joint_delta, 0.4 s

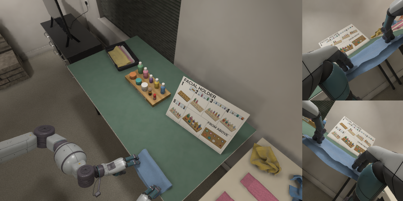R joints 47 51 -12 117 28 -43 28, 790 -341 -13, 54 8 -84, 82 14 55, 92, tips 21 2 153, 29 114 155, 6 114 154. L joints 90 19 -71 108 -7 -76 69, 797 -146 -13, 54 -10 -84, -82 15 -55, 92, tips 21 -2 153, 30 -115 154, 6 -114 154. Torso joints 278. Base. Camera 698 -482 1054, 37 48 -80, 79 -62 -1

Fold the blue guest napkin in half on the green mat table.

R494502503504500498502498t500500500i500498500m499498500 L498499500504502494498497t500500500i501503500m499503501 B500500500
